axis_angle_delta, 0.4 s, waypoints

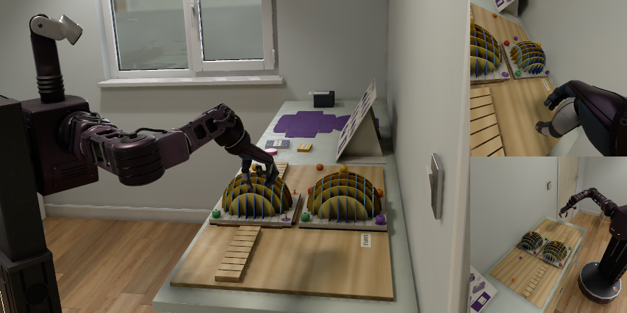R 376 -413 217, 0 0 -100, 95 -32 0, 31, tips 13 18 104, 17 61 105, 4 61 105, -8 32 49, -18 32 46. Base. Camera -431 -1377 683, 58 76 -30, 78 -62 -6

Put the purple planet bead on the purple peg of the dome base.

position: -0.1 -0.1 0.0; rotation: -0.30 -0.81 0.50 0.5; thumb: 0.0 0.0 0.0; index: 0.0 0.0 -0.1; ring: 0.0 0.0 0.0; little: 0.0 0.0 0.0
base: 1.6 1.4 0.0
